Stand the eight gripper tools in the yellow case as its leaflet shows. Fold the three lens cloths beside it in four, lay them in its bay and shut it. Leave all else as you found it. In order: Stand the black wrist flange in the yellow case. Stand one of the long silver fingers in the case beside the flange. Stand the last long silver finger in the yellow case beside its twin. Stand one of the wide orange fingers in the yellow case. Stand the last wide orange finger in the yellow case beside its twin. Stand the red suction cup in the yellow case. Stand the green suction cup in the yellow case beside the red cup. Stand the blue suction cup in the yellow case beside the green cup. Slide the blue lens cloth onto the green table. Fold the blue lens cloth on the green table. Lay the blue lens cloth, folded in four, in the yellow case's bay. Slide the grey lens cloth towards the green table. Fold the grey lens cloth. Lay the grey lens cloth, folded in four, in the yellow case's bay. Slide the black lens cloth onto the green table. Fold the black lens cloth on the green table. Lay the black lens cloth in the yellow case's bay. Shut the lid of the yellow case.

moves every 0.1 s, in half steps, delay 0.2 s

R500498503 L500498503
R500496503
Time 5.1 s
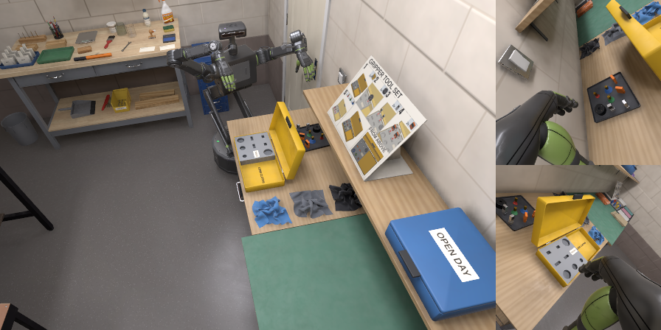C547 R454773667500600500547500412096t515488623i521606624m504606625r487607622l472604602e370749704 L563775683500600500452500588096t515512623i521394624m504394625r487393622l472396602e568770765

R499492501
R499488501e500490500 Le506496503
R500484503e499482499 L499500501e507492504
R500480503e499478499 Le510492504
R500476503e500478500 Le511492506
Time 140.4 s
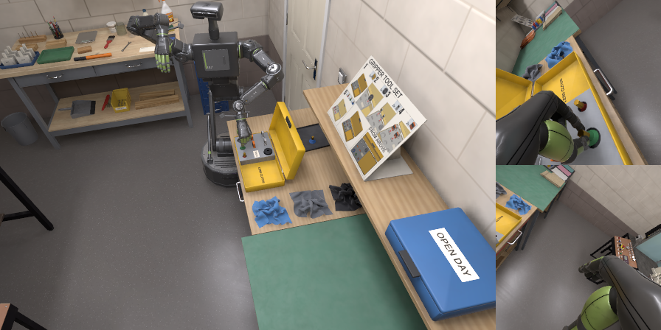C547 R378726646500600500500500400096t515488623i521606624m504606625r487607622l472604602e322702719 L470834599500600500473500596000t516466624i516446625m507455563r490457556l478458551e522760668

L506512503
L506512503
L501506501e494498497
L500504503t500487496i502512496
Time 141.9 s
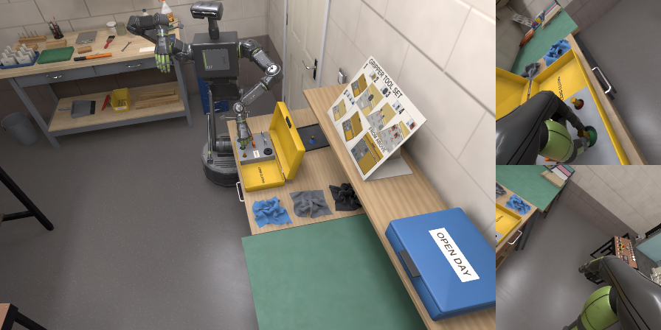C547 R378726646500600500500500400096t515488623i521606624m504606625r487607622l472604602e322702719 L470837599500600500473500596004t515468624i516443626m507455563r490457556l478458551e521761667

Lt500506500i499490499m500501504r500502506l500501504
Li500497500m499501507r500501504l500501503
Lm499500506l500499504
Lr500500502l501501504
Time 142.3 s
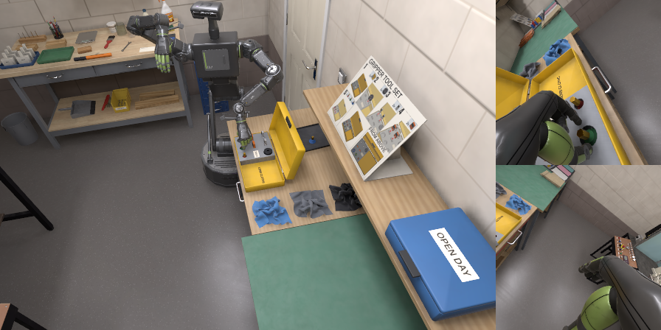C547 R378726646500600500500500400096t515488623i521606624m504606625r487607622l472604602e322702719 L470838599500600500473500596020t515478624i515429625m507456568r490460561l478460554e521761667

Lm500500502r500500502l501501504
Lr500500502
Lm500500501r500500502
Lr500500502
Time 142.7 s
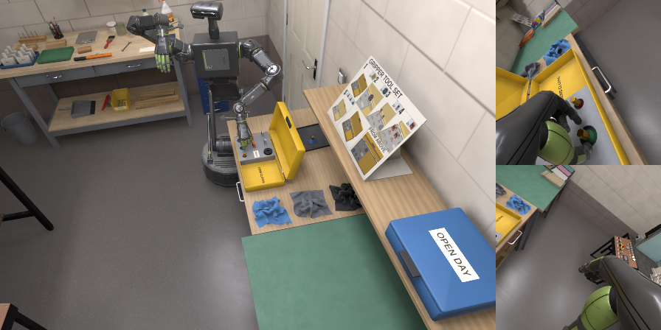C547 R378726646500600500500500400096t515488623i521606624m504606625r487607622l472604602e322702719 L470838599500600500473500596019t515477624i516429625m506457574r490460564l479461559e521761667

hold
L500492503
L499480504
L500466506
L500452506
L503448520
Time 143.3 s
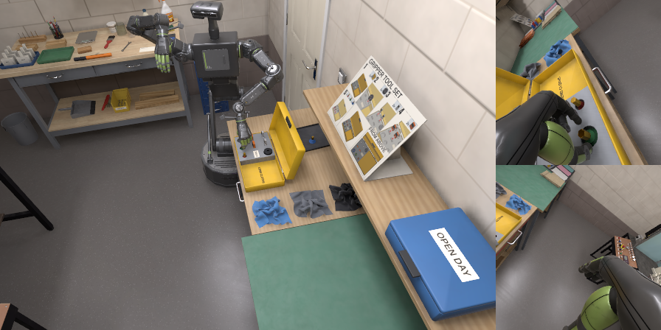C547 R378726646500600500500500400096t515488623i521606624m504606625r487607622l472604602e322702719 L470835599500600500473500596019t515477624i516429625m506457574r490460566l479461560e522759668

L508450545
L513460562500498500500e535472522
L519476571e539480526
L522488577501498499500e536490526
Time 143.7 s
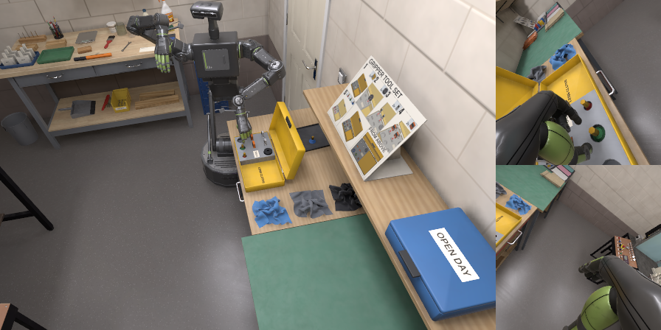C547 R378726646500600500500500400096t515488623i521606624m504606625r487607622l472604602e322702719 L471825606500600500473500596019t515477624i516429625m506457574r490460566l479461560e528753671

L522490579501496499500e539492529
L522490579e538494530
L522490579500498500500e536494532
L520490578501498501500e535496533
